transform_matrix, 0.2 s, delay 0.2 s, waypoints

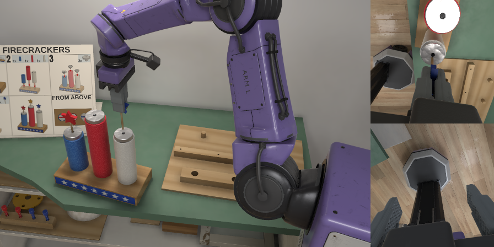R 325 -108 363, 0 0 -100, 0 -100 0, 94. L 280 642 302, 0 0 -100, 100 6 0, 7. Base. Camera -399 226 894, 73 26 -64, 36 -93 3
right matrix: 1.000 0.000 -0.001 0.325 0.000 -1.000 0.001 -0.108 -0.001 -0.001 -1.000 0.363; gripper: 0.094
left matrix: -0.059 0.998 -0.003 0.280 0.998 0.059 -0.002 0.642 -0.002 -0.003 -1.000 0.302; gripper: 0.007
base: 0.000 0.000 0.000

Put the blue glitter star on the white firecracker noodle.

right matrix: 1.000 -0.001 -0.002 0.326 -0.001 -1.000 0.000 -0.108 -0.002 0.000 -1.000 0.362
left matrix: -0.059 0.998 -0.003 0.282 0.998 0.059 -0.002 0.641 -0.002 -0.003 -1.000 0.290; gripper: 0.000
